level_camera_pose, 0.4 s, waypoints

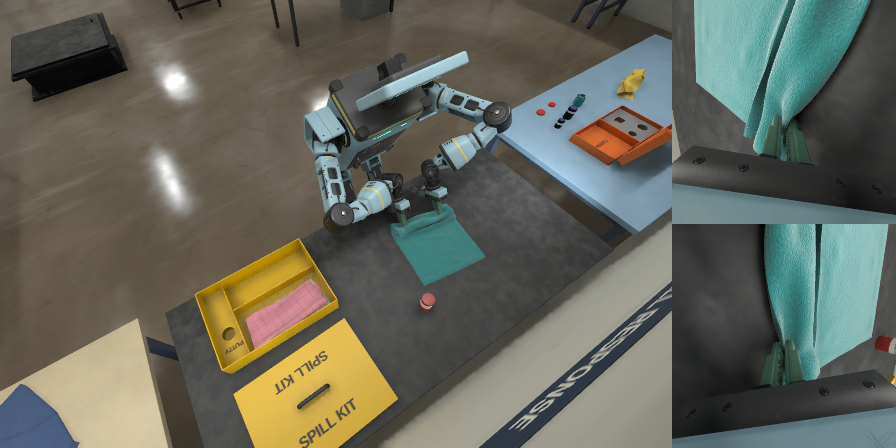R 236 1154 720, 28 84 -46, 43 -54 -72, 5. L 402 1152 776, 29 83 -47, -43 55 72, 9. Base. Camera 1973, -5 85 53, 100 6 0
R559788430528584454543446428005 L601788444529583453457555572009 B500500500

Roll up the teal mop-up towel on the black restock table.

R554786439515595473549470418005 L592786459516595473451532581007
